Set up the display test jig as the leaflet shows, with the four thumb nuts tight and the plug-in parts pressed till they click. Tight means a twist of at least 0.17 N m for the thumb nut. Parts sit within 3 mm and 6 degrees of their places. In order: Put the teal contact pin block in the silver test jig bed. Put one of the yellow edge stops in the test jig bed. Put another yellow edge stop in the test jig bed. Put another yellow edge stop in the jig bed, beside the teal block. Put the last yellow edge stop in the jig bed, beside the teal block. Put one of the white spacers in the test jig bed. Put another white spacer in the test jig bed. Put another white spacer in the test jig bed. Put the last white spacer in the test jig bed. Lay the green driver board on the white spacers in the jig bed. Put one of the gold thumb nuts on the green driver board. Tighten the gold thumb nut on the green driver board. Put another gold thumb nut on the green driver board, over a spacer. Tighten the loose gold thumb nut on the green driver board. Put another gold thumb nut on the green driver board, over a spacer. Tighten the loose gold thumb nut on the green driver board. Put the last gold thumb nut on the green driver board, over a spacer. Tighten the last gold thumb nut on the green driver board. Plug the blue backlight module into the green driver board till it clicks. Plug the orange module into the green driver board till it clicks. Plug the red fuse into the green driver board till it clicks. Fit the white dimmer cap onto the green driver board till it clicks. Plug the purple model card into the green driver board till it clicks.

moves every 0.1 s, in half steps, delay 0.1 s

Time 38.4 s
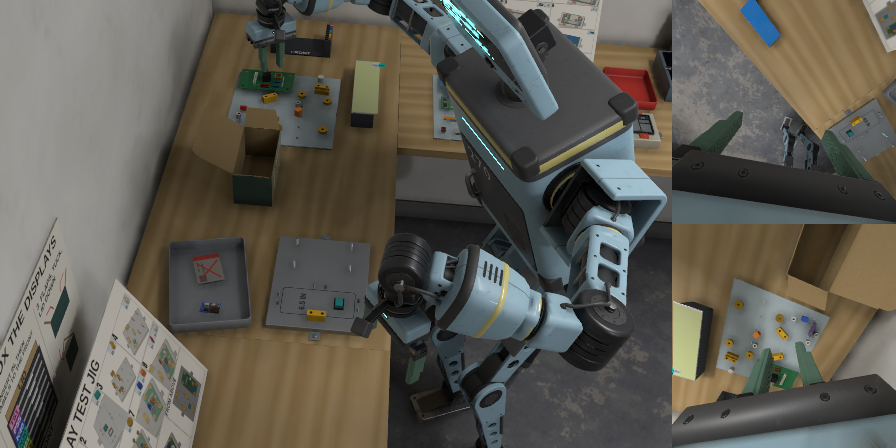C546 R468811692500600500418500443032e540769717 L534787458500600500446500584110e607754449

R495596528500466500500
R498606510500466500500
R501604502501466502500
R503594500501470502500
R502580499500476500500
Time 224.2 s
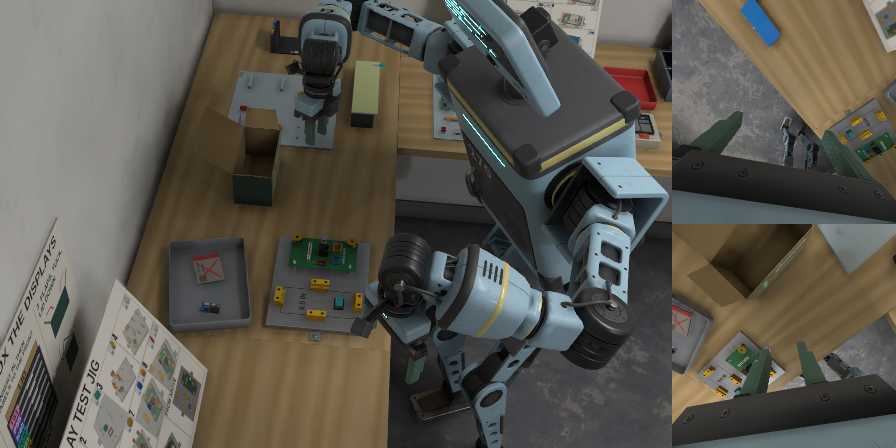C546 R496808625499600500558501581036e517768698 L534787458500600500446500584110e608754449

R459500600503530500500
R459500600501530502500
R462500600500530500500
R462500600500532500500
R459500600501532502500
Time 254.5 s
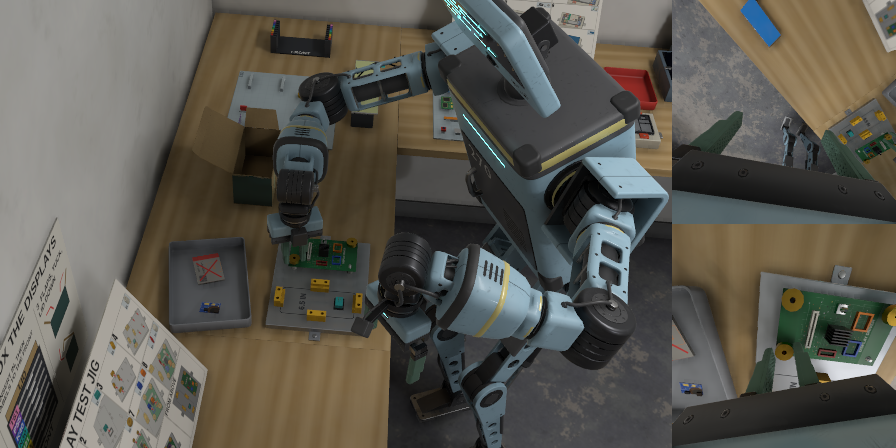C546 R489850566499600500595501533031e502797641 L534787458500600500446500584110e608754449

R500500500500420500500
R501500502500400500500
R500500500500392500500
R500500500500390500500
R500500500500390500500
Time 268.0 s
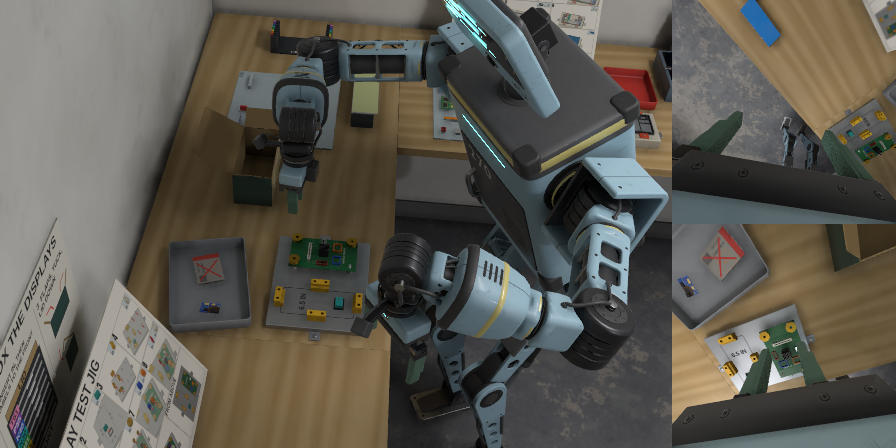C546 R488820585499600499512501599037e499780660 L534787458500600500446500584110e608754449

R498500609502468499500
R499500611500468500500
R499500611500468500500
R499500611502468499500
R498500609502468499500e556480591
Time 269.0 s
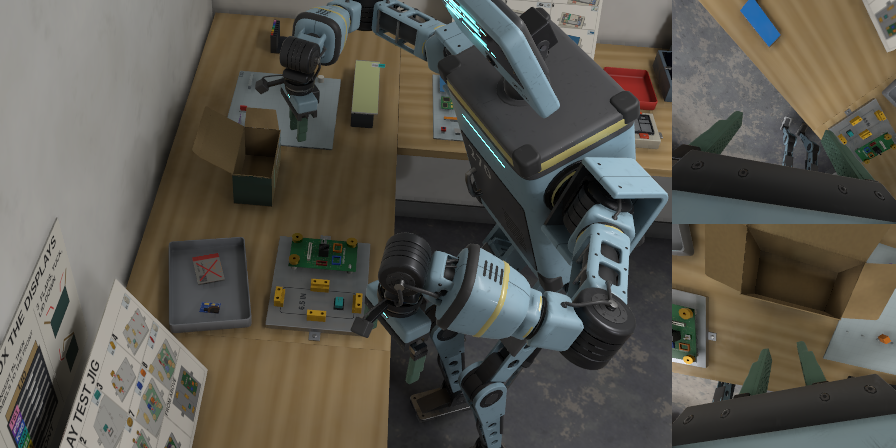C546 R488820644499600499454501589037e528773709 L534787458500600500446500584110e608754449

R498500609500468500500
R499500611500468500500
R499500611501468502500
R498500609501468502500
R498500609502468499500
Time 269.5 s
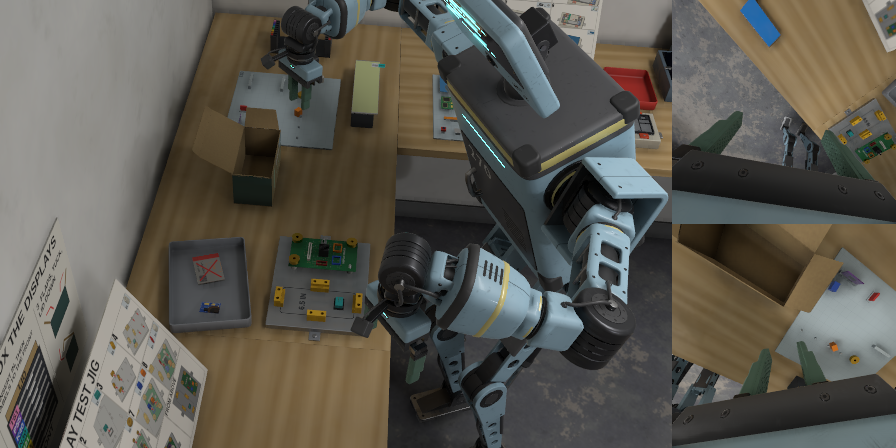C546 R487820673499600499430500571037e548766721 L534787458500600500446500584110e608754449

R499500611502468499500e556488520
R499500611500466500500
R498500609500466500500
R499500611500468500500
R498502609500468500500
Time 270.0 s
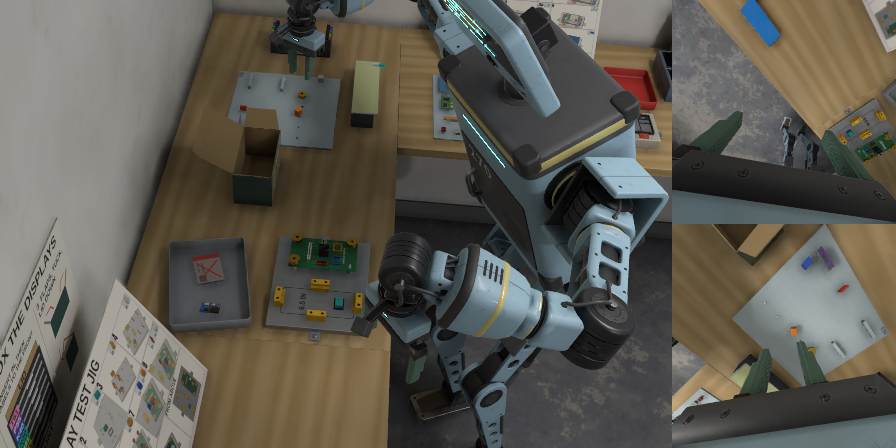C546 R486820703500600499412500547037e560763725 L534787458500600500446500584110e608754449

R498520603501468502500
R499542592501466502500e507504502
R501568567502466499500e497508500
R500592537502468499500e487512498
R499598514501470502500
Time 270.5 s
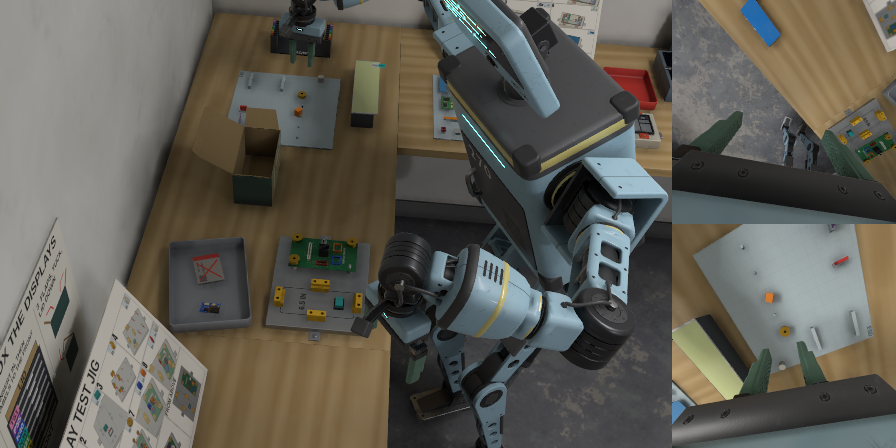C546 R486834724500600499402500519037e561764725 L534787458500600500446500584110e608754449

R500588503501474502500
R500568500501482502500
R502552499500490500500
R500530500
R500512500
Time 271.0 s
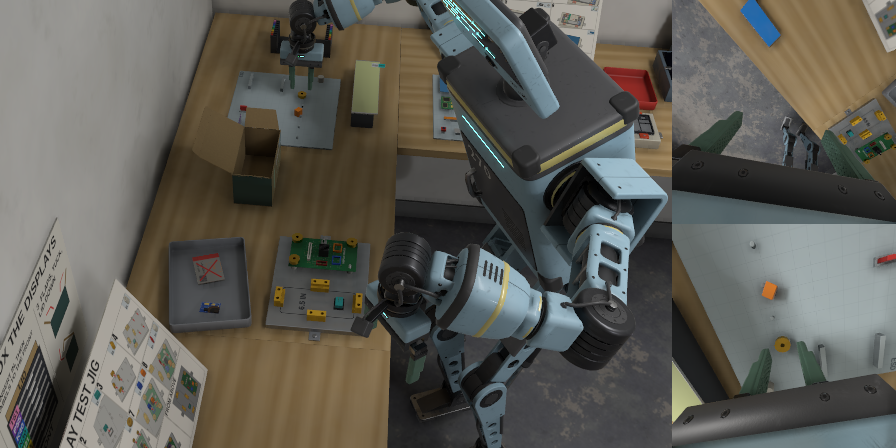C546 R486851724500600499400500505037e557765724 L534786458500600500446500584110e608754449

hold
hold
R502510499
R504522499
R504524499
R503518500
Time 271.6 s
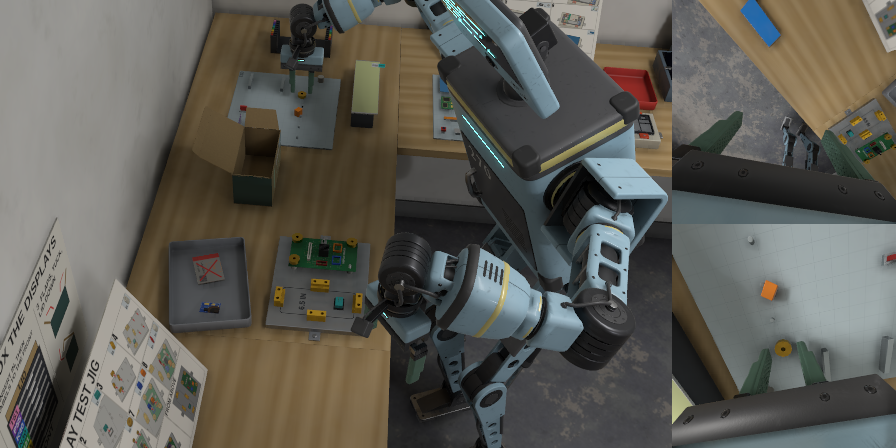C546 R487854724500600499400500505037e556766724 L534787458500600500446500584110e608754449

R500510500
R500504500
hold
R500500500500500500464
hold
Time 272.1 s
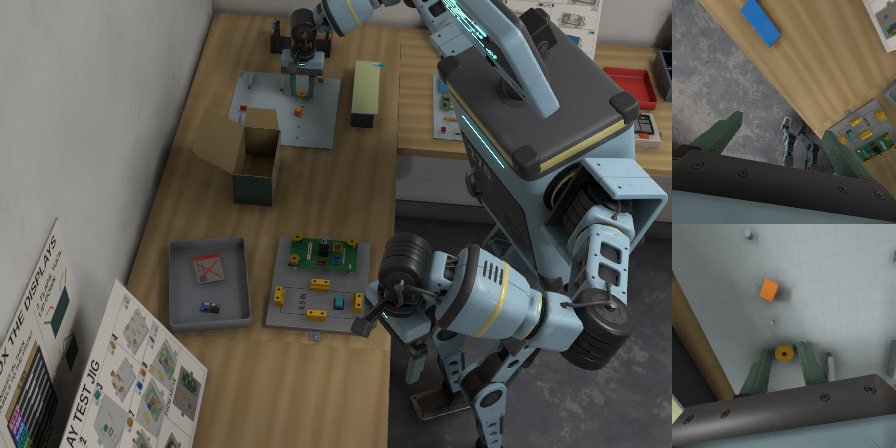C546 R487856724500600499400500505036e555766723 L534787458500600500446500584110e608754449

hold
hold
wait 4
R500478500500498500500
R500454494500494500500
R503436476500480500500
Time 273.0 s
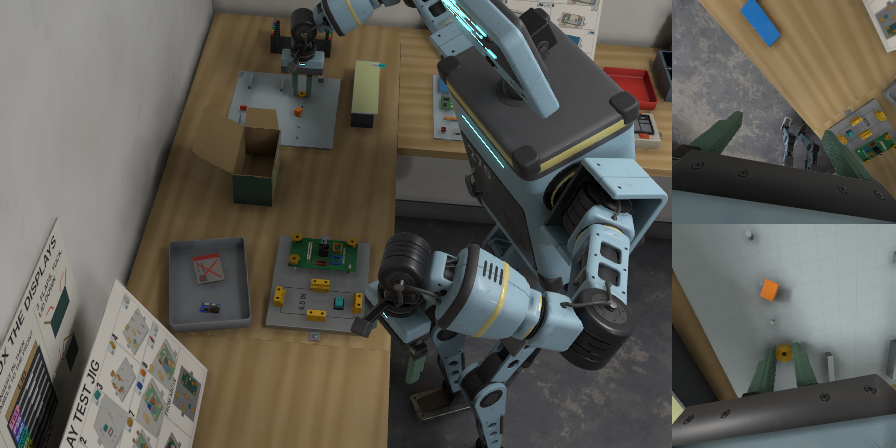C546 R487853724499600500400499504023e557765724 L534787458500600500446500584110e608754449

R504432452500464500500e526492507
R506446427500456500500e517498504
R507470405500454500500e500500500
R509490396500452500500e490504498
R508496394498452501500
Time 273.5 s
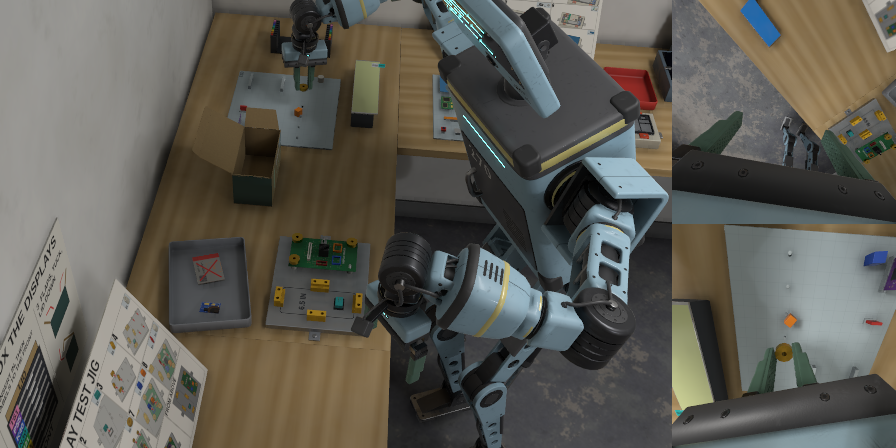C546 R488840706499600500405499469023e560764725 L534787458500600500446500584110e608754449

R508500394499454498500
R509502393499454498500
R509500393500452500500
R509498393500452500500
R509500393500454500500
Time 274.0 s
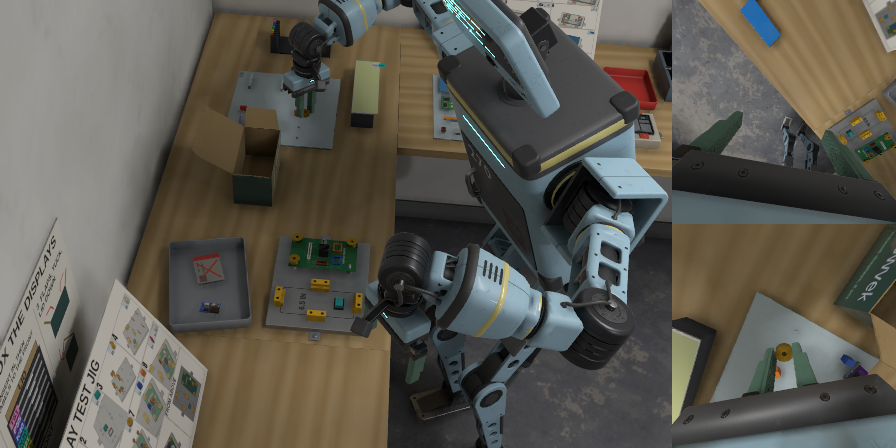C546 R491840678499600500428499431023e550767722 L534787458500600500446500584110e608754449

R508500394500454500500
R509500393499454498500
R508500394497454500500
R510500394498452501500
R510500394500452500500e428522448
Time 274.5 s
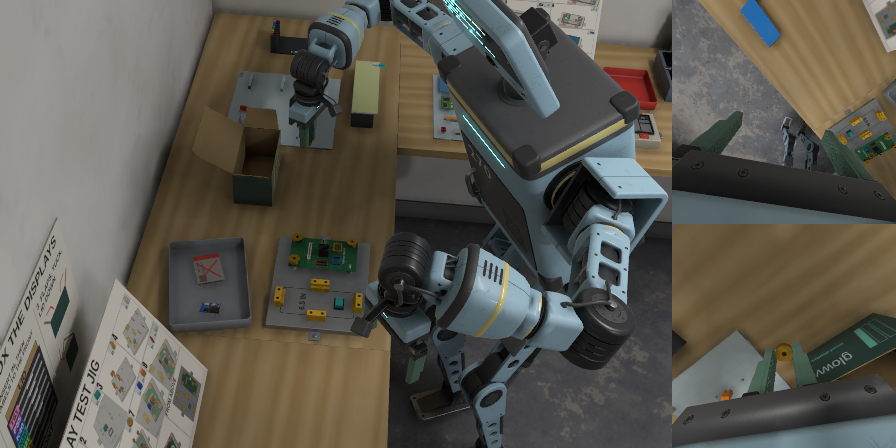C546 R493840649499600499464499407023e533775712 L534787458500600500446500584110e608754449

R513500395500454500500
R516500395500454500500
R524502396500454500500
R527500396500454500500
R531498398500454500500
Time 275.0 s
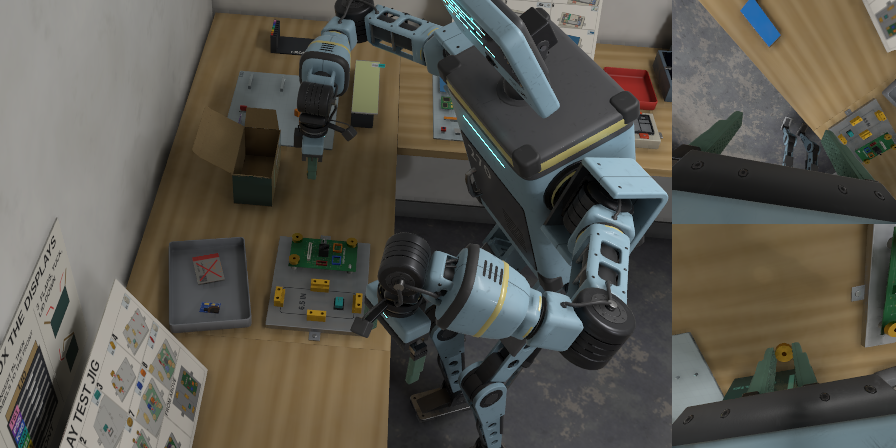C546 R498840621499600500507500400023e514781694 L534787458500600500446500584110e608754449

R536498399500452500500
R538500400500452500500e451512408
R540500401500454500500
R538500402498454501500
R540500401498452501500
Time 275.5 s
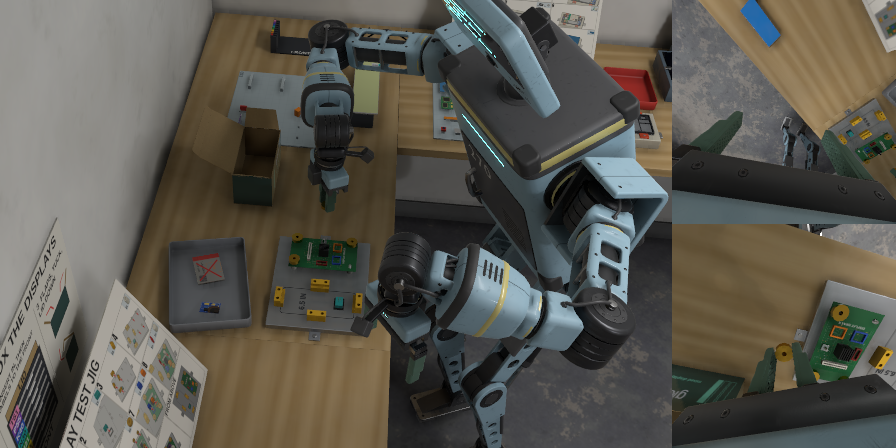C546 R508840594499600500549500413023e502785668 L534786458500600500446500584110e608754449

R538500400500454500500
R538502402500454500500
R534510413500458500500
R529518429500466500500
R518526453500478500500
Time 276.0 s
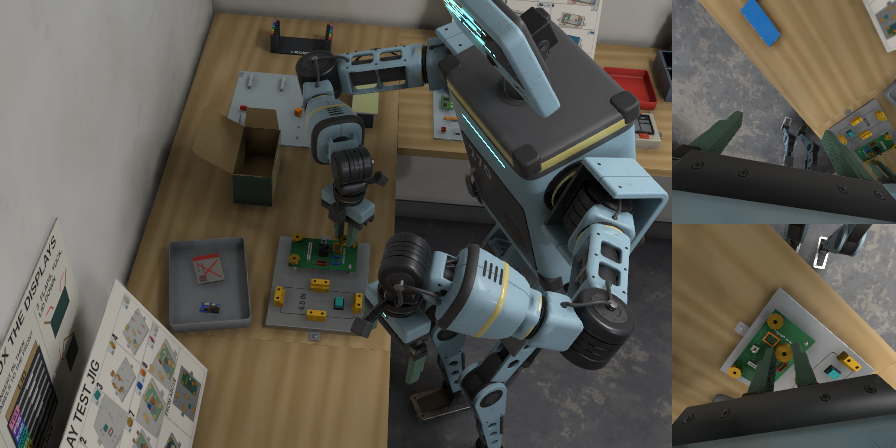C546 R517841571499600500578501437023e499787645 L534787458500600500446500584110e608754449

R511530475498490501500
R504520492
hold
hold
hold
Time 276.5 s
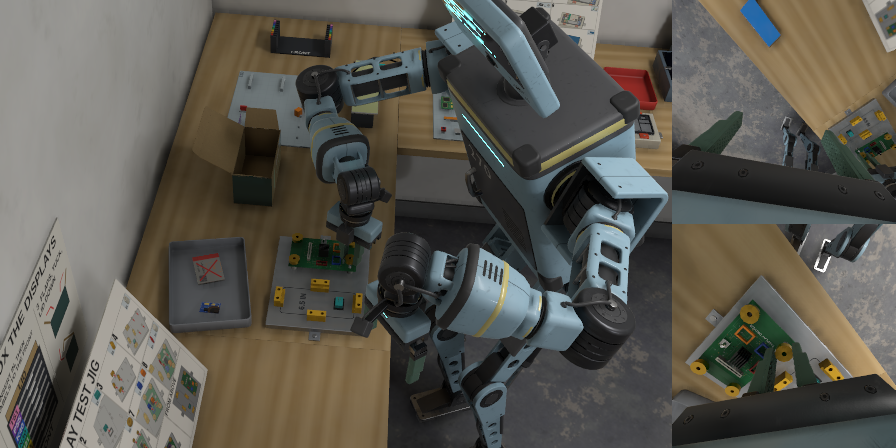C546 R520846564498600500584501446023e500790638 L534787458500600500446500584110e608754449

R500500500
R500502500
R502506499502500499500
R503506500
R503506500500500497500
R501506502
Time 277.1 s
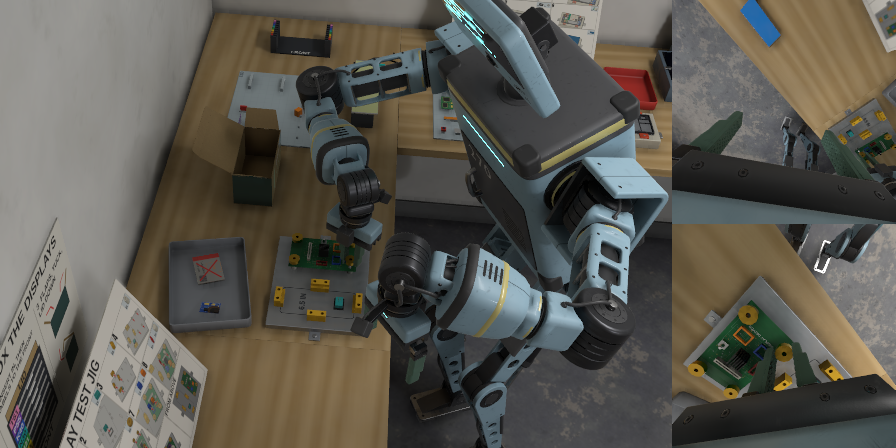C546 R520848564499600500584501446023e500791638 L534787458500600500446500584110e608754449

R500508500
R500510500
R500510500
R500510500
R500512500
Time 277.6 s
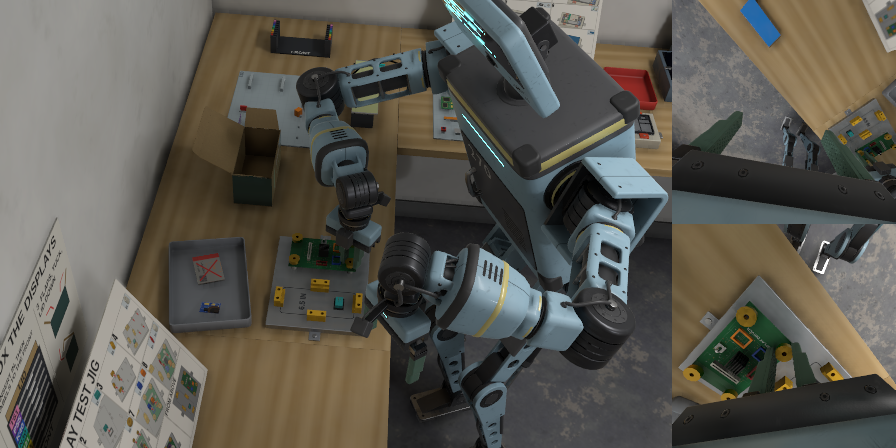C546 R520849564500600500584500446023e500792638 L534786458500600500446500584110e608754449

R500500500
hold
hold
hold
hold
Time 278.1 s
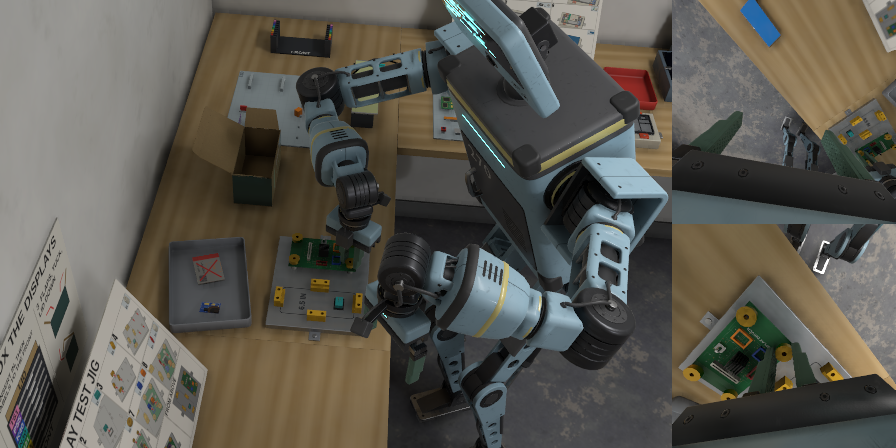C546 R520849564500600500584500446023e500792638 L534787458500600500446500584110e608754449

hold
R502500499500524500500
R502500499500554500500
R502500499500578500500
R502500499500594500500
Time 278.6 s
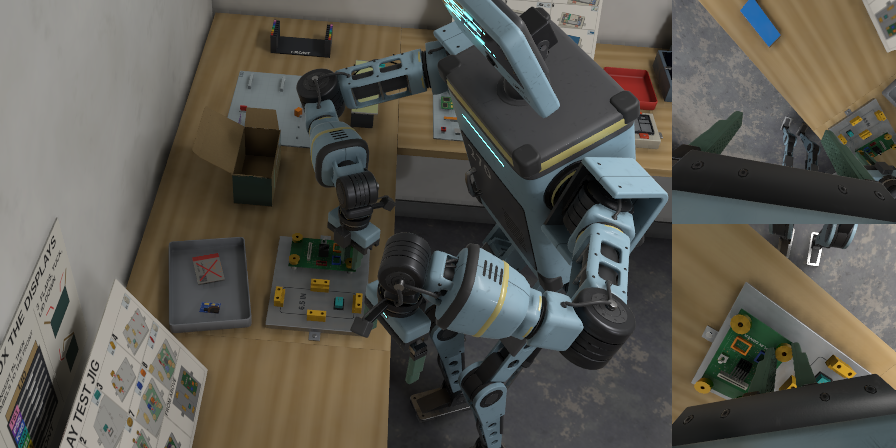C546 R520849564500600500560500420023e501794638 L534787458500600500446500584110e608754449

R502500499500602500500
R500500500500604500500
R500500500500604500500
R500500500500604500500
R500500500500604500500
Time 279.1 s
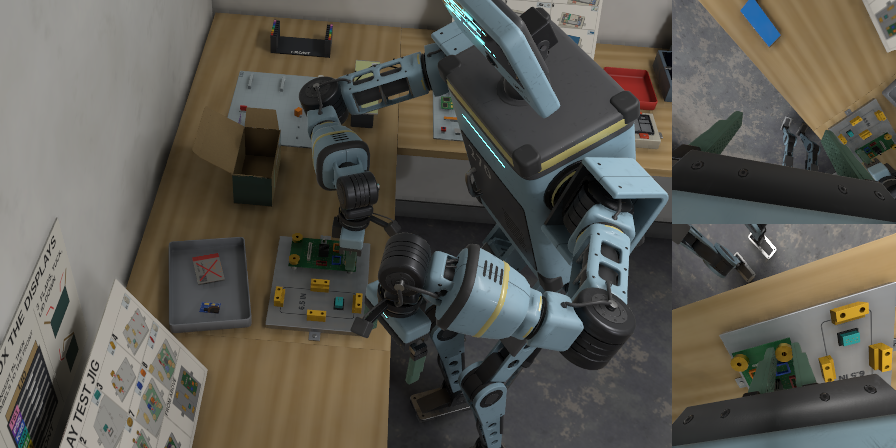C546 R520849564500600500470500405023e503800639 L534787458500600500446500584110e608754449

R500500500500604500500
R500500500500604500500
R500500500500604500500
R500500500500604500500e504510499
R500500500500604500500e500500500
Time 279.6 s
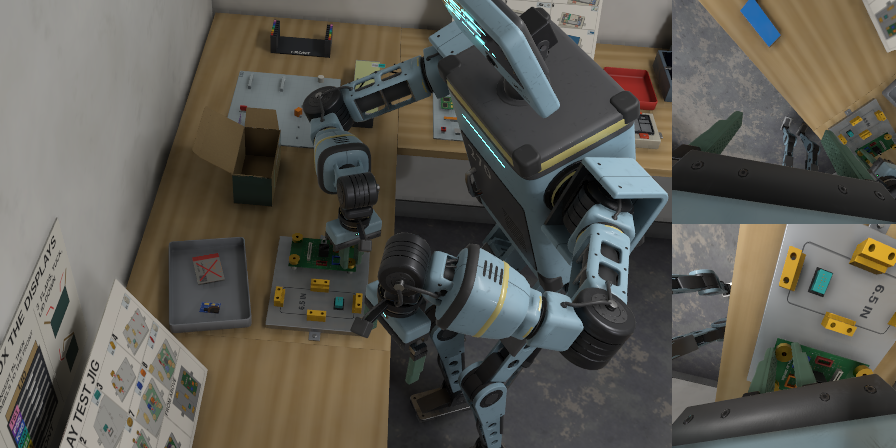C546 R520849564499600500405499470023e505805638 L534787458500600500446500584110e608754449

R500500500500604500500
R501500502500604500500e500500500
R501500502500604500500
R501500502502604499500e497496500
R501500502500604500500e497492500
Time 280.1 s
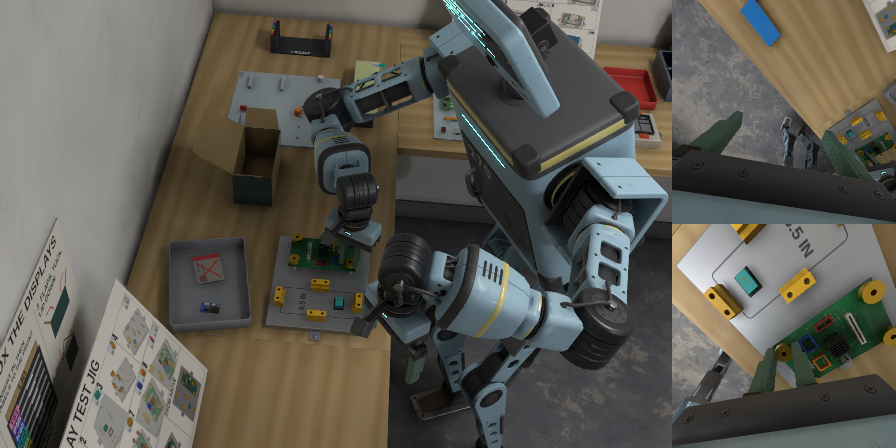C546 R520849564499600500421500562023e505805638 L534787458500600500446500584110e608754449

R501500502500604500500
R501500502500604500500e500500500
R501500502502604499500e499498498
R503500500502604499500e503504500
R503500500500604500500e500500500
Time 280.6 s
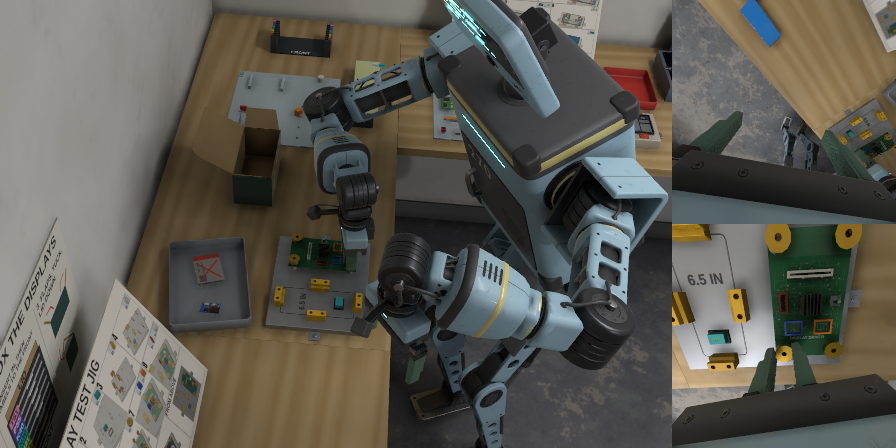C546 R520850564499600500506500600023e505806638 L534786458500600500446500584110e608753449

R503500500500604500500
R503500500500600500500
R503500500500586500500e510518499
R503500500500562500510
R502500499500512500508
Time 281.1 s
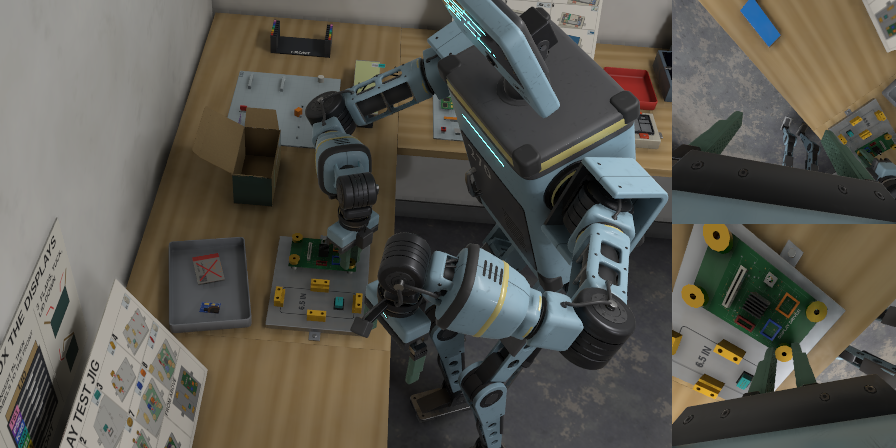C546 R520850564499600500577500564030e507809638 L534786458500600500446500584110e608753449

R502500499500460500500
R499500498500420500500
R498500501500398500500
R498500501500392500500
R500500500500392500500
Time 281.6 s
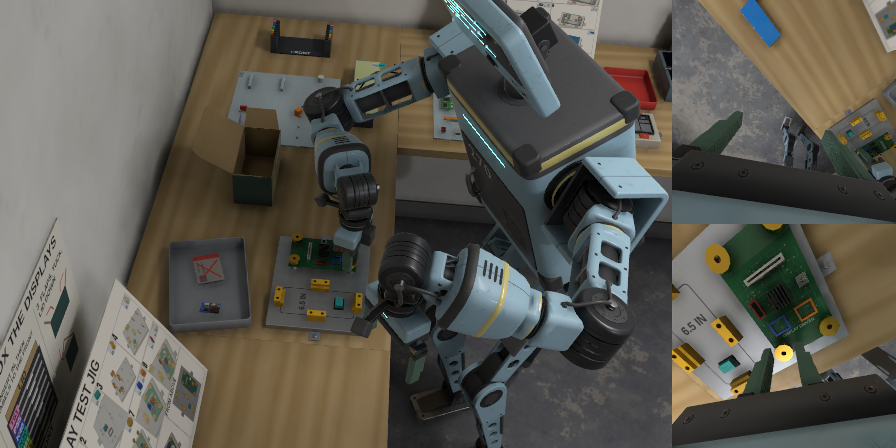C546 R520850564499600500518500598031e505804639 L534787458500600500446500584110e608754449

R500498500499390498500
R500498500499390498500
R500500500500390500500
R500500500500392500500
R500500500500392500500
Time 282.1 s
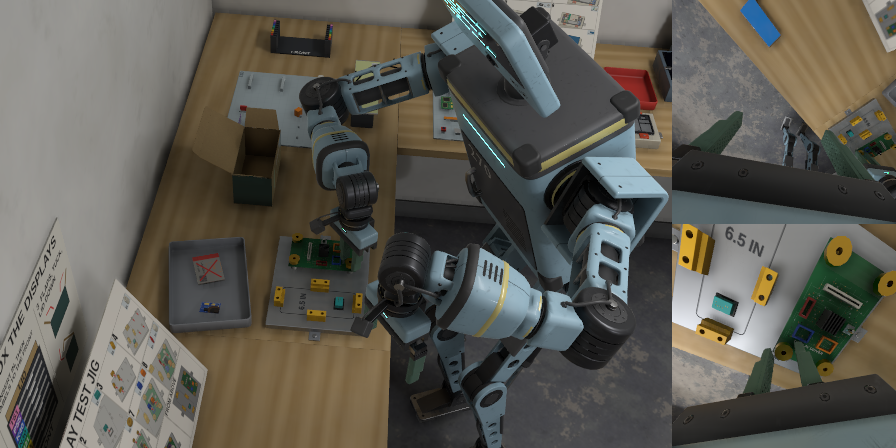C546 R520850564500600500426500567031e502798639 L534787458500600500446500584110e608754449

R500500500500390500500
R500500500500390500500
R500500500500390500500
R500500500500392500500e492474496
R500500500500392500500
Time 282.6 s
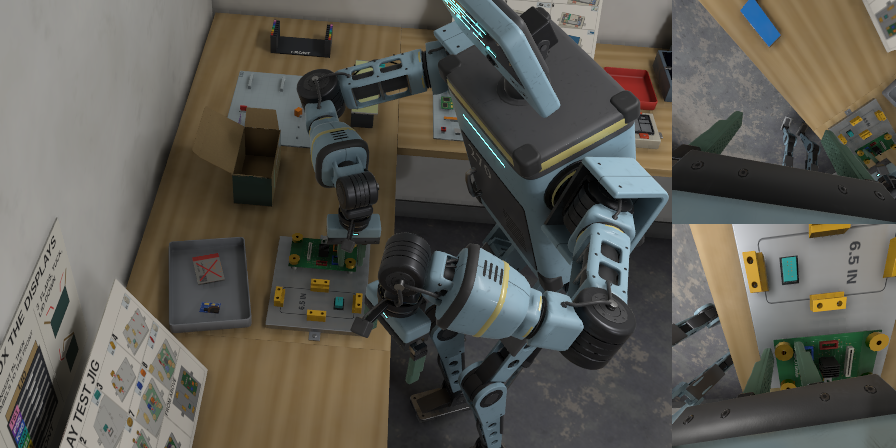C546 R520850564499600500404499473031e500792638 L534787458500600500446500584110e608754449

R500498500500390500500
R500498500500390500500
R500500500502390499500
R502500499502390499500
R500500500500392500500
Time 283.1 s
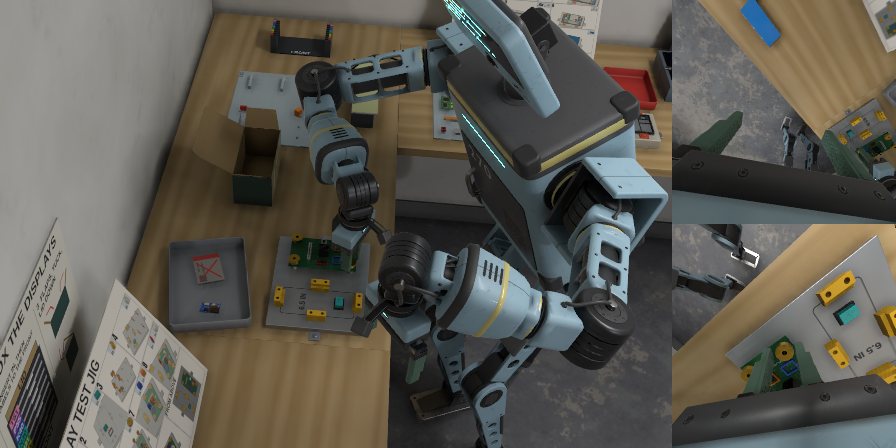C546 R520849564499600501473500404031e499787637 L534786458500600500446500584110e608754449

R500500500499392498500
R500500500500390500500
R500500500500390500500
R500500500500390500500
R500500500502390499500
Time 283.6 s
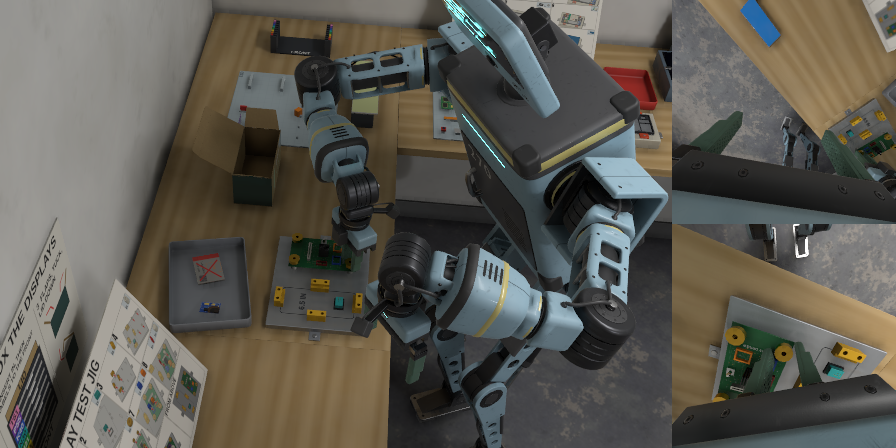C546 R520849564499600500567500426031e498783637 L534787458500600500446500584110e608754449

R500500500502390499500e498480494
R500500500500394500500
R500500500500410500500
R500500500500430500500
R499500498500460500500
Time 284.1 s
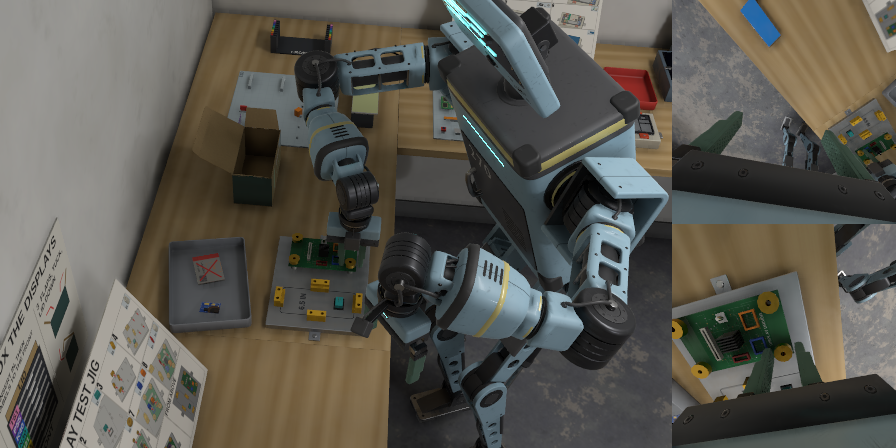C546 R520849564500600500600500504031e498779635 L534787458500600500446500584110e608754449

R500500500500486500500
hold
hold
R500500500500528500470
R500500500500556500500
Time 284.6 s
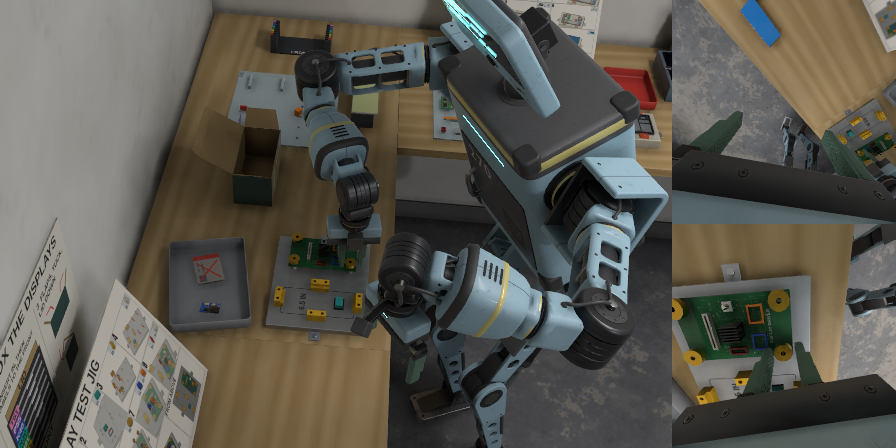C546 R520849564499600500600501503024e498779635 L534787458500600500446500584110e608754449

R501500502500582500500
R501500502500600500500
R501500502500608500500e501508502
R500500500500608500500
R500500500500608500500
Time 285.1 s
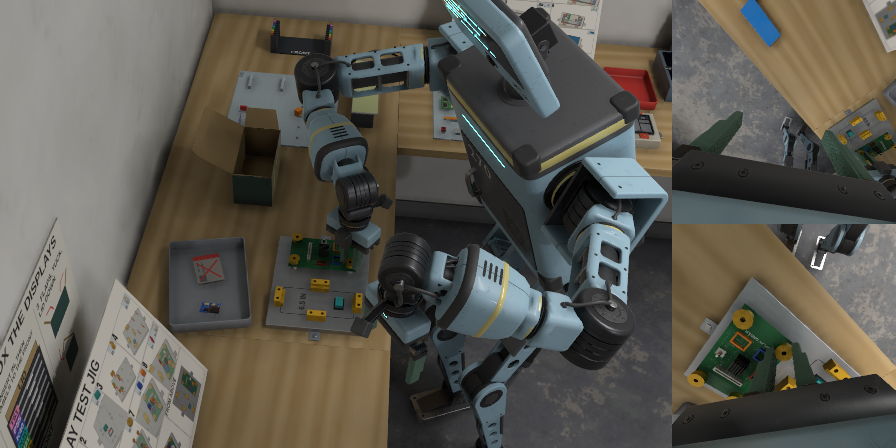C546 R520849564500600500565500424023e498782636 L534787458500600500446500584110e608754449

R500500500500608500500
R501500502500610500500
R501500502500610500500
R501500502500608500500
R500500500500608500500
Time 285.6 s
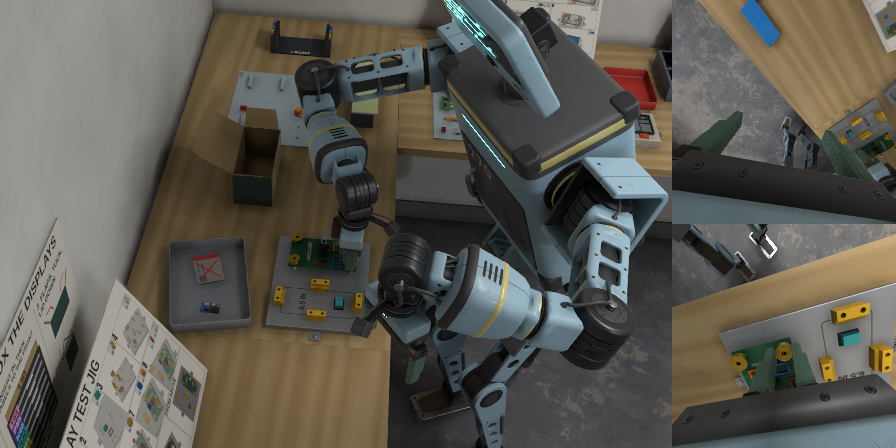C546 R520850564500600500471500404023e499787637 L534787458500600500446500584110e608754449

R500500500500608500500e503512500
R500500500500610500500
R501500502500610500500
R501500502500608500500
R501500502500608500500
